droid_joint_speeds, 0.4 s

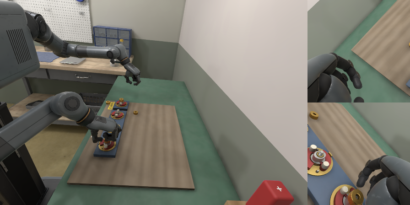R joints 3 33 -48 129 -1 -75 42, 432 -64 60, 2 -1 -100, 95 30 2, 18, tips 17 22 108, 26 70 109, 6 44 75, -13 40 67. L joints -11 58 2 119 56 -60 4, 499 387 109, 0 0 -100, -96 29 0, 5, tips 17 -31 107, 25 -62 109, 6 -43 74, -13 -40 67. Torso joints 744. Base. Camera 558 -513 512, 8 86 -51, 99 -4 10

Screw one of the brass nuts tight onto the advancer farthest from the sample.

[0.69, 0.75, 0.01, -0.12, 2.23, 0.75, -2.09, 0.82, 0.000, 0.000, 0.000, 0.000, 0.000, 0.000, 0.000, 0.000, 0.000, 0.000, 0.000, 0.000, 0.00, 0.00, 0.00, 0.00, 0.00, 0.00, 0.00, 0.95, 0.000, 0.000, 0.000, 0.000, 0.000, 0.000, 0.000, 0.000, 0.000, 0.000, 0.000, 0.000, 0.000, 0.000, 0.000, 0.000]
